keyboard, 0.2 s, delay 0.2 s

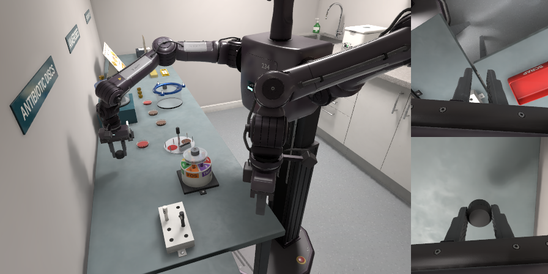R -388 622 897, 0 100 1, -97 0 -23, 34. L 113 473 444, 0 100 0, -26 0 -96, 21. Base. Camera 695, -2 53 85, 100 4 0

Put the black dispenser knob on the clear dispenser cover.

R> d40 r25 s12 q8 x34
